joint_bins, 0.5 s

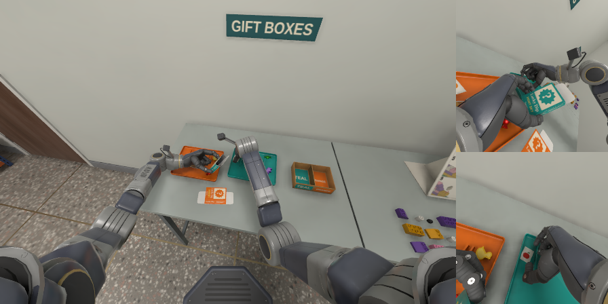R joints -26 35 11 68 -18 -66 42, 626 -42 36, 7 23 -97, 94 -35 -2, 25, tips 16 19 108, 16 75 108, 6 44 74, -10 40 66, -21 39 59. L joints 26 43 -48 35 119 -80 -26, 537 60 81, -48 -86 -16, -87 49 -2, 53, tips 15 -12 125, 23 -80 125, 6 -79 125, -10 -43 56, -22 -41 51. Torso joints 591. Base. Head 0 49. Camera 113 1 649, 66 0 -75, 0 -100 0

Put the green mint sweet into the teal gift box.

129 128 128 123 127 137 132 63 128 128 128 128 127 128 128 127 128 128 128 129 128 128 128 130 127 128 129 127 126 128 101 128 128 128 128 128 128 128 128 128 128 128 128 128 128 128 128 128 128 128 128 128
